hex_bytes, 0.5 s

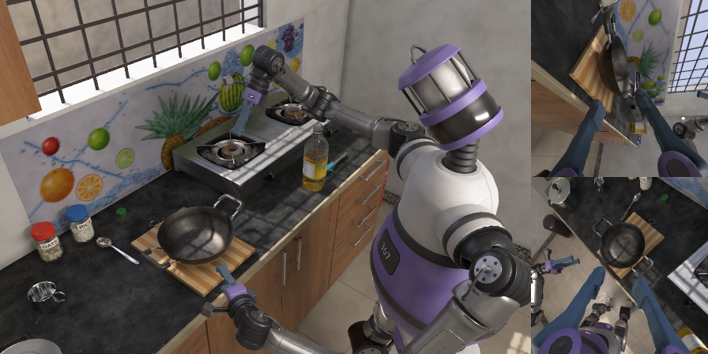R -78 634 1112, -41 87 -29, 11 36 93, 45. L -109 906 780, -40 23 89, -14 -97 20, 48. Camera 1049, 0 59 81, 100 0 0

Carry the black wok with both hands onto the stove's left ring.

6F5A71CF748C6F6A978CF8827678857E881287084A
